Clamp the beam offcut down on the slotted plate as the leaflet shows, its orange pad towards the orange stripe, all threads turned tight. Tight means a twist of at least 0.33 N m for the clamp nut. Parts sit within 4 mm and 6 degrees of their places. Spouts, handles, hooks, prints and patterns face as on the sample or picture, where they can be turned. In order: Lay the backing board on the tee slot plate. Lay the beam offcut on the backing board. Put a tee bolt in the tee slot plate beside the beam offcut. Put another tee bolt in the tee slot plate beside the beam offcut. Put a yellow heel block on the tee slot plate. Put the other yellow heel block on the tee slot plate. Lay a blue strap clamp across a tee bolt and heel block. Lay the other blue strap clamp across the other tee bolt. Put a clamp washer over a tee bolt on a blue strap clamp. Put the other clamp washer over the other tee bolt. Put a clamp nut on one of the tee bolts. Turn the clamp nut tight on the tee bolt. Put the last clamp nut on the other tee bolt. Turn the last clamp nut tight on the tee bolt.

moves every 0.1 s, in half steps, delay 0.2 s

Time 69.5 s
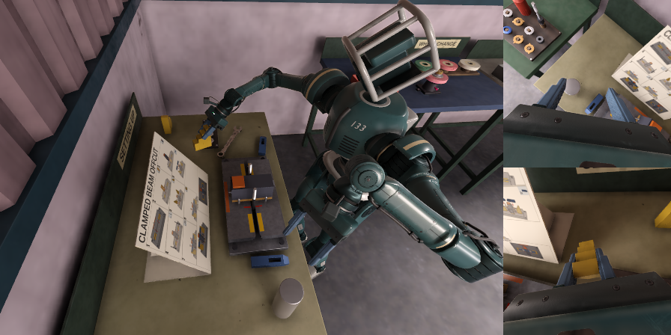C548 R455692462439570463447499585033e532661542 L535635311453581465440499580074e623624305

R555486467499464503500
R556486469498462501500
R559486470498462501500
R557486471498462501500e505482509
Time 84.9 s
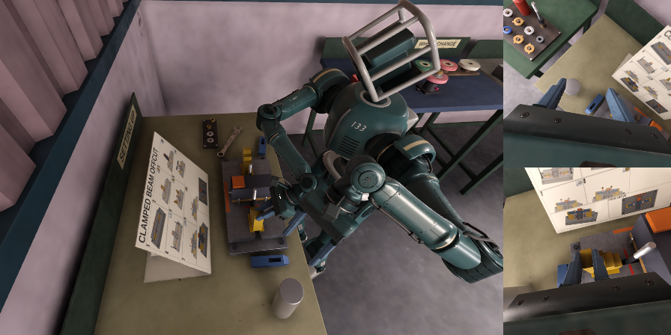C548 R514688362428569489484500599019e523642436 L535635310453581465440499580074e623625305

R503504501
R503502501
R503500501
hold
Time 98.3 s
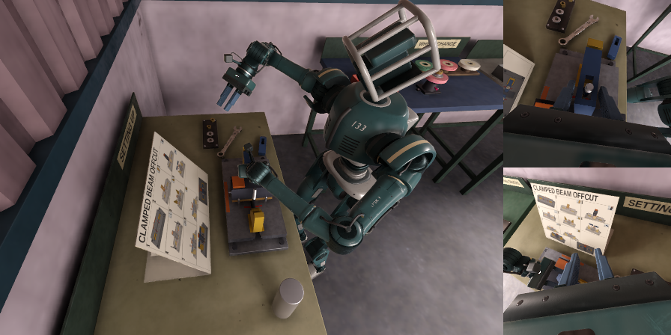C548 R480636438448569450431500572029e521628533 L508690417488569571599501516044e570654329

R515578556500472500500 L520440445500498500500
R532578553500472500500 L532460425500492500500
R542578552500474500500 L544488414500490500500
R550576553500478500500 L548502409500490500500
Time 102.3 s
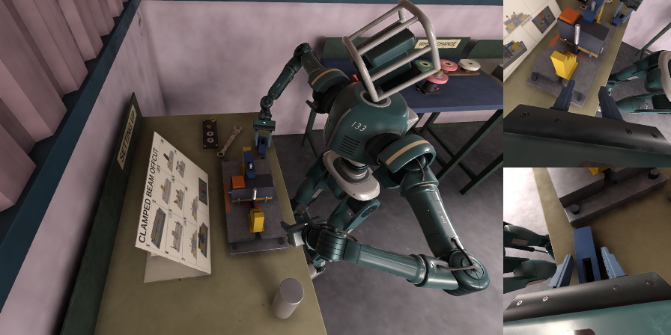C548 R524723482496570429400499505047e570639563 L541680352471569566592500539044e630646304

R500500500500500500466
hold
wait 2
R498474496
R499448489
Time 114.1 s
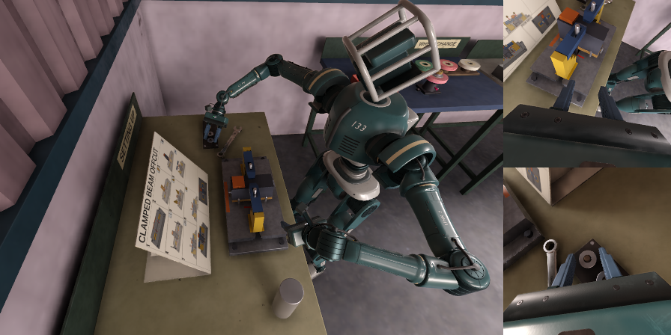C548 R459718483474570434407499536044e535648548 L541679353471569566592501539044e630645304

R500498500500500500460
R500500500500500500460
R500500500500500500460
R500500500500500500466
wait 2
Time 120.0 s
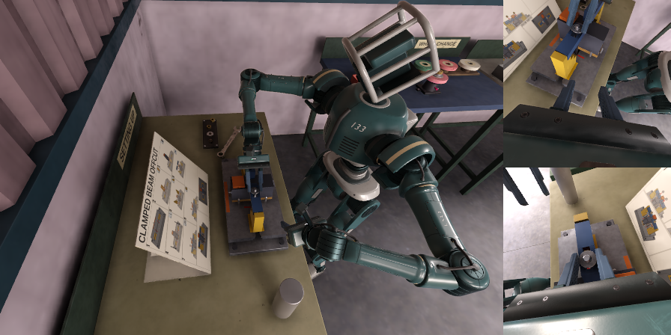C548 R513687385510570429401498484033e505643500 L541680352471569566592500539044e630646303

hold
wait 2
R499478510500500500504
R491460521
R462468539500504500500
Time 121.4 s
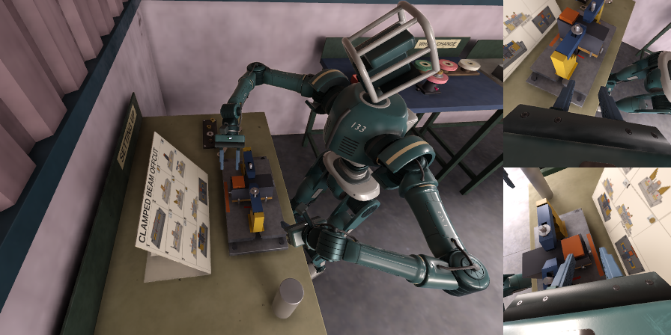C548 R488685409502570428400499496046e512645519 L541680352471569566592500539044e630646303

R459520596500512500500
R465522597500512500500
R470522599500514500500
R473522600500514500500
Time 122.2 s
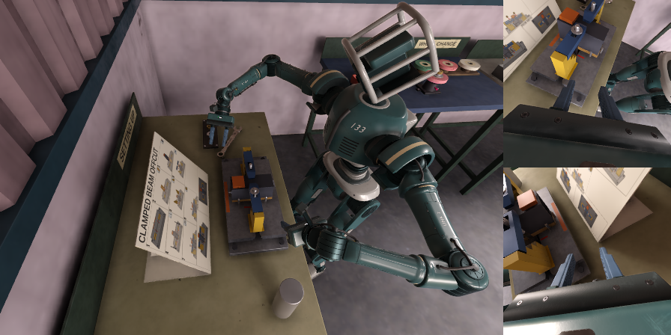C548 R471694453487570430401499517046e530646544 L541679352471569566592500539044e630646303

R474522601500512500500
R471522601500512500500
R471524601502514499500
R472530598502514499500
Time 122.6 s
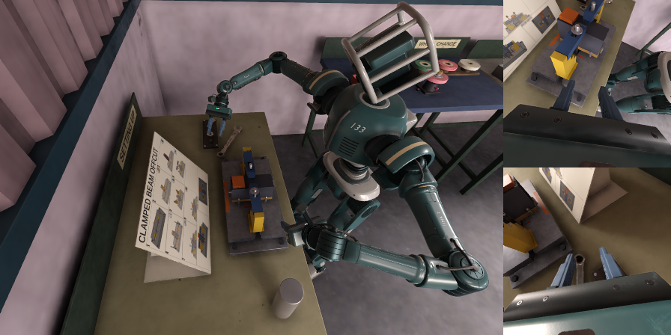C548 R466699473482570431403499524046e538645550 L541680352471569566592500539044e630646303

R471538589502512499500e505496504
R476546559502508499500e493500495
R483546528
R492532507500502500500
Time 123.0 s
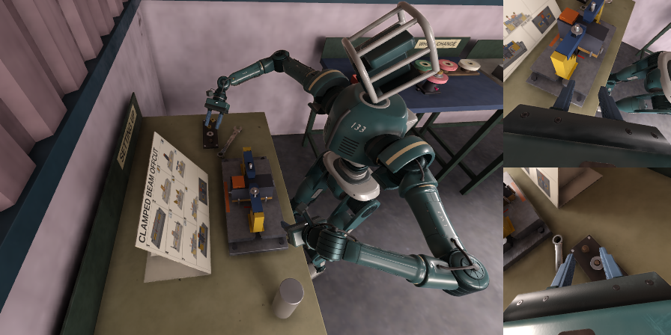C548 R460705494476571433406499533046e542645553 L541679353471569566592500539044e630646303

hold
R500500500
hold
R499504498
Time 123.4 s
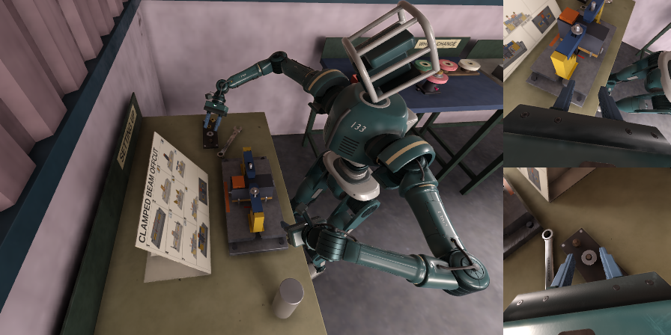C548 R458711497475571434406500535046e540646551 L541680352471569566592500539044e630646303

R495524491
R493542483500502500500
R495534487
hold
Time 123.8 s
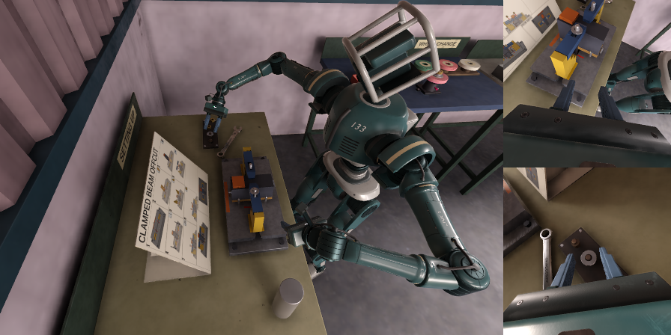C548 R458713497475571434406499535046e539646551 L541679352471569566592500539044e630646303

hold
hold
R500500500501500502460
R500500500500500500460
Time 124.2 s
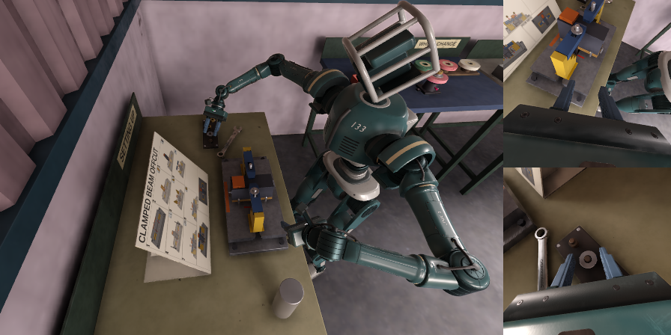C548 R457718495474571434407499536046e537648549 L541679352471569566592500539044e630646303

R500500500500500500460
R500500500500500500464
hold
hold
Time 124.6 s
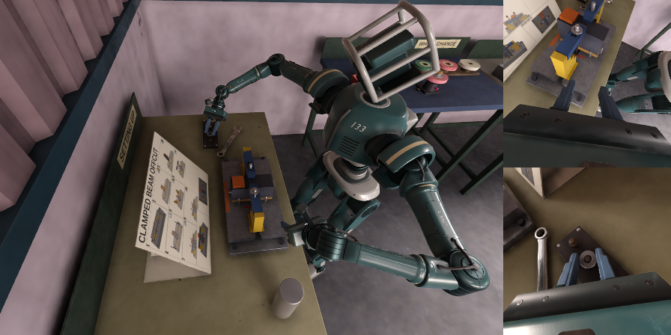C548 R457718495474571434407499536031e537648549 L541680352471569566592500539044e630646303

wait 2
R500476500
R503452494500498500500
R514442463500492500500
R525446429500488500500
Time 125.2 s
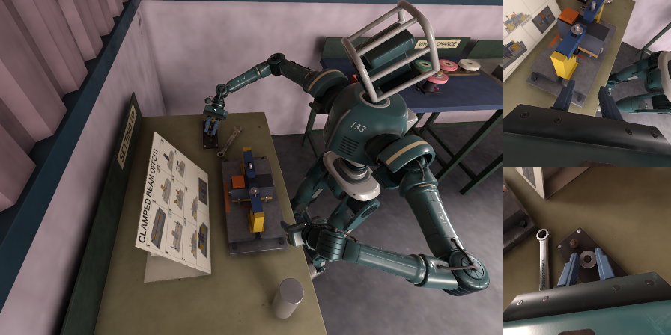C548 R457714495474571434407499536031e538647550 L541680353471569566592500539044e630646303

R533452411500484500500
R536456407500484500500
R534458408500484500500
R534460408499482498500
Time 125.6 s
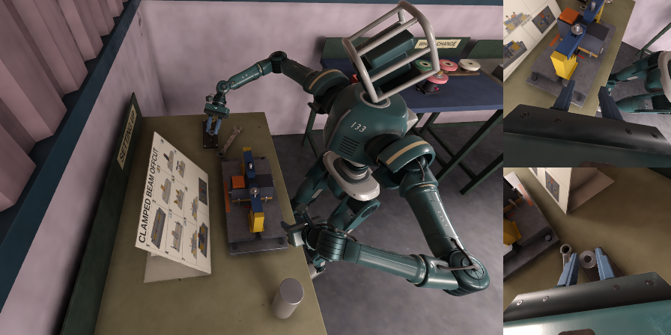C548 R462703480480571432404499527031e539645551 L541680352471569566592500539044e630646303

R533460406499482498500
R531460407500484500500e464494472
R532460409500484500500
R535458410500484500500
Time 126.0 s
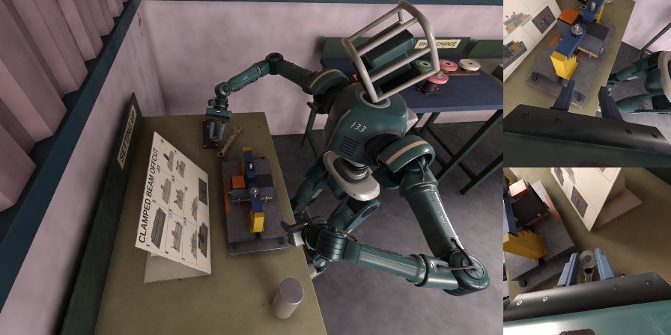C548 R469695462488571430401499516031e534646547 L541680352471569566592500539044e630646303

R540460412500484500500
R547460415498484501500
R556462419498484501500
R563462424500484500500
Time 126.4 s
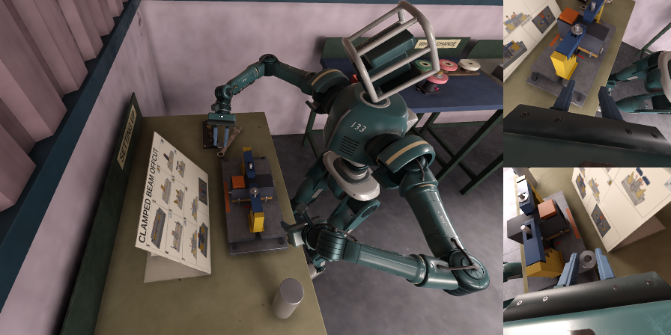C548 R477686440497571430400499503031e526644540 L541680352471569566592500539044e630646303

R573464434500486500500e478482473 Le500502500
R580470442498486501500
R587482447498488501500
R586494453498488501500
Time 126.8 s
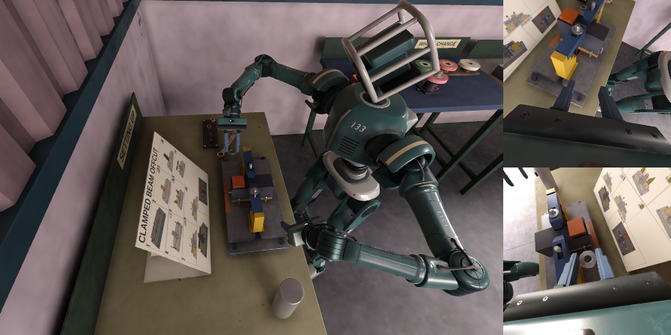C548 R490679426504571429400498493031e520642533 L541680352471569566592500539044e630646303

R564516467500492500500
R537532480499496498500
R516528491499498498500
hold
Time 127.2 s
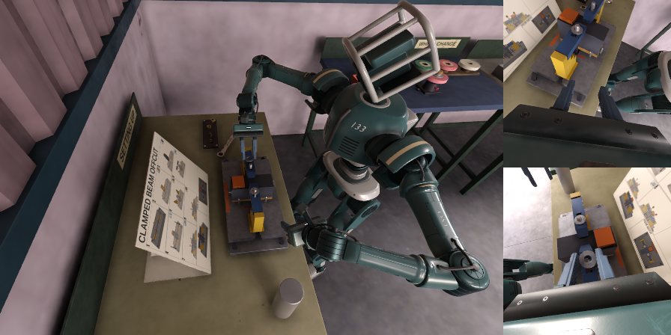C548 R507678416509570429401498485031e517641529 L541680352471569566592500539044e630646304

hold
hold
R498502501
R498508501502500499500
R500512500
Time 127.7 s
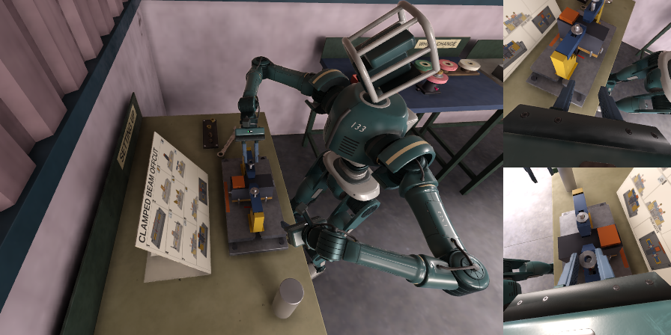C548 R509681415510570429401498485031e517642528 L541680352471569566592500539044e630646304

R500512500
R500510500
R500510500
R500510500
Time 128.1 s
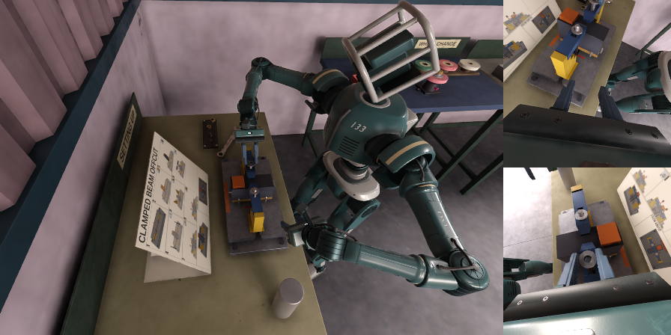C548 R508683415510570430401499485031e516643528 L541680352471569566592500539044e630646303

R500510500
R500510500
R500512500
R500510500
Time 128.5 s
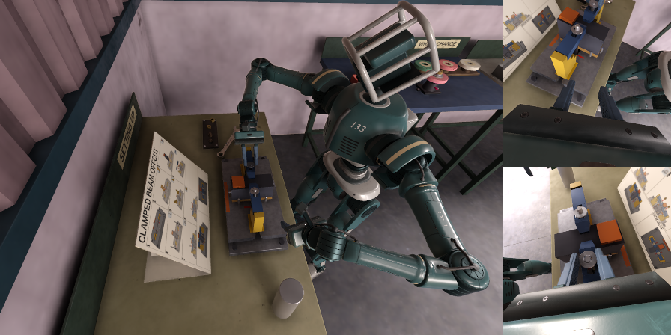C548 R508685415510570430401499485031e516644528 L541680352471569566592500539044e630646303

R500506500
hold
hold
R500502500502500499511
hold
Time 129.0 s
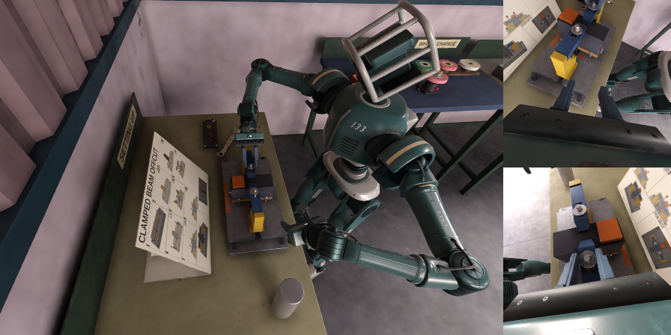C548 R508687415510570429401499484031e517645528 L541679352471569566592500539044e630646304

hold
hold
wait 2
R497476511
R488458525501502502500
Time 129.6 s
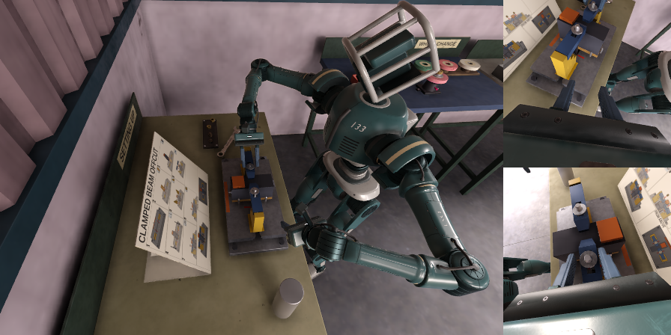C548 R508687415510571430401499485042e516645528 L541680352471569566592500539044e630646303

R459470546507512501500
R427494563512524500500e521482530
R410512573516528500500
R409518575518530499500
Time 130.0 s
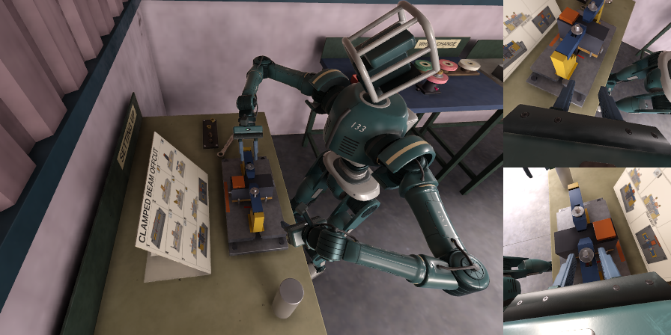C548 R505681420507572431401499488042e519642531 L541679352471569566592501539044e630646303

R417522578518532499500
R425522583520532498500
R436524588519532497500
R445524590519534497500
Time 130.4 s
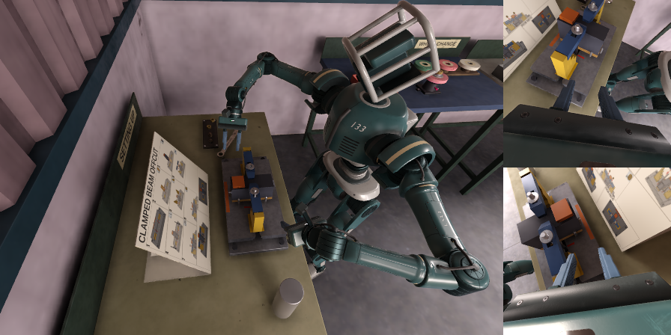C548 R486685437493580441401499510042e523641537 L541680352471569566592500539044e630646303

R455524591519534494500
R462522592518534492500
R469522593518534492500
R474524594518534492500
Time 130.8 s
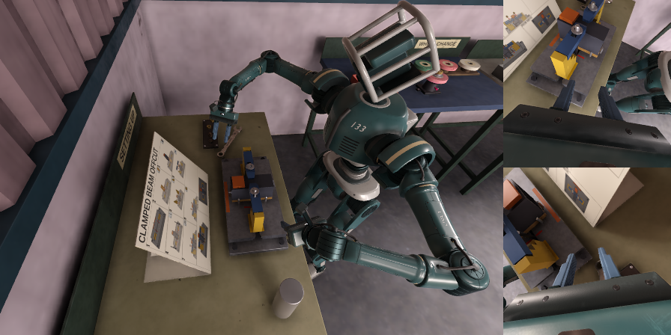C548 R474690456483588455406500534042e527641541 L541680352471569566592500539044e630646303

R477524595518534490500
R477524595517534489500e514494513 Le502500499
R478522592516532487500
R478520592513532486500
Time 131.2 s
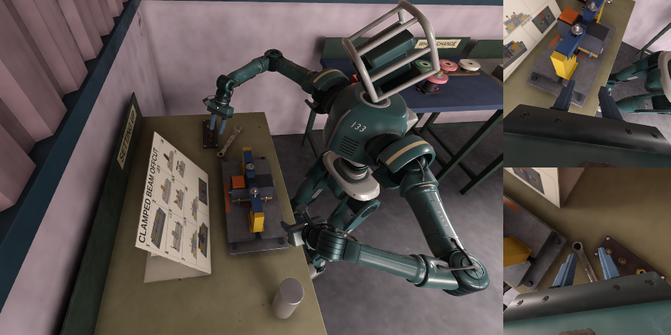C548 R468694474480593470416500554042e532641545 L541680352471569566592500539044e630646303

R481522593513534486500
R479522594515534485500
R479520594514534483500
R481522593511532483500
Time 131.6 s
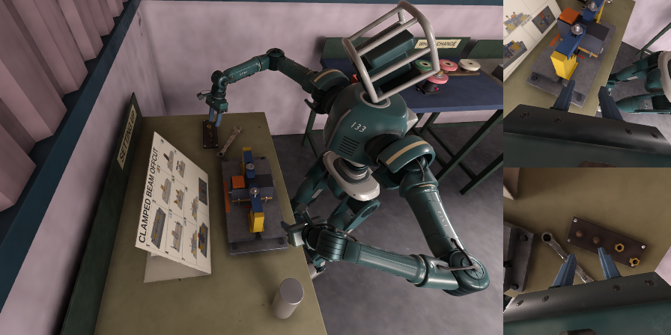C548 R463699497485598486435500576042e533640547 L541680352471569566592500539044e630646303

R482530592509532484500
R482538588509530484500
R486546565507524487500
R493548536503514494500
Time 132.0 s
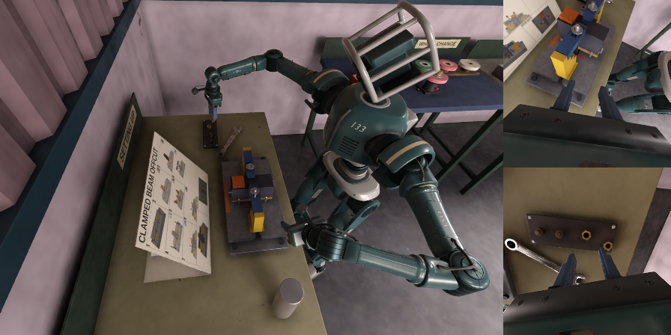C548 R459705517495600497455501589042e531641545 L541680352471569566592500539044e630646303

R497532515
hold
hold
hold
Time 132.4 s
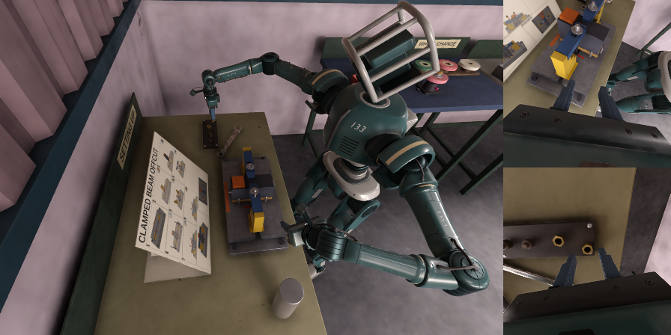C548 R457713527502600500466501594042e528644542 L541680352471569566592500539044e630646303

hold
hold
hold
R499500498
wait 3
R500526500503502501493e493500495
R501550502
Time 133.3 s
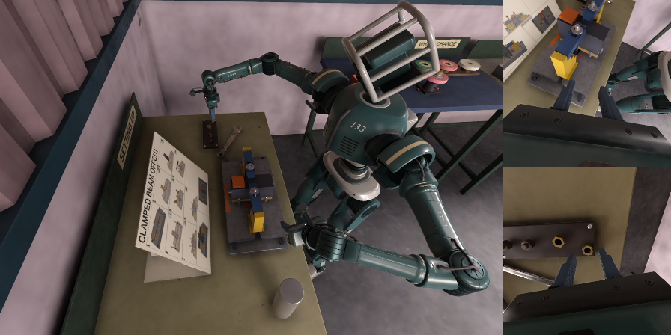C548 R457713527501600500466500594042e528644542 L541680352471569566592500539044e630646303

R501540502501502502500
hold
hold
hold
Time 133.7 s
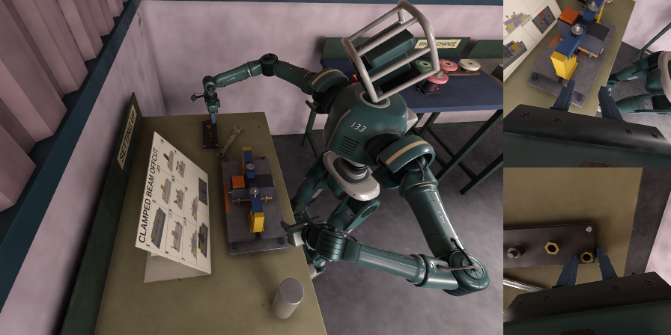C548 R457721527501600501467499595035e527645541 L541680353471569566592500539044e630646303

hold
hold
R500500500500500500465
hold
hold
